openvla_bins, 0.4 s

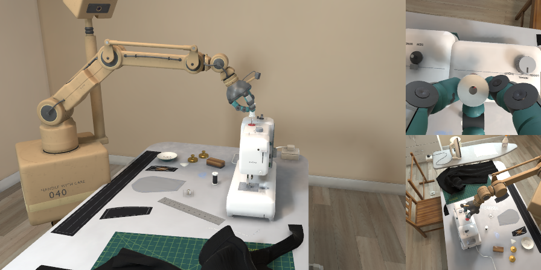R 188 -112 1479, 56 80 20, -52 53 -67, 13, tips 0 -21 119, 18 10 121, -8 5 115. Camera 732, -1 -95 -32

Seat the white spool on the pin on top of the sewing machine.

128 150 135 128 128 128 0 128 128 128 127 126 128 128 128 128
